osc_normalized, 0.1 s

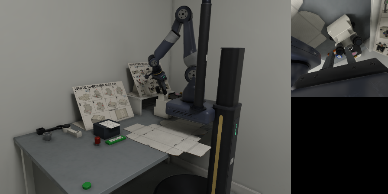R 314 -4 1008, -1 -50 -86, 96 -23 13, 36. Base. Camera -572 1160 1265, 65 -72 -22, -74 -67 2

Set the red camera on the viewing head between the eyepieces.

[0.001, 0.110, 0.021, 0.016, 0.011, -0.026, 0.28, 0.000, 0.000, 0.000]
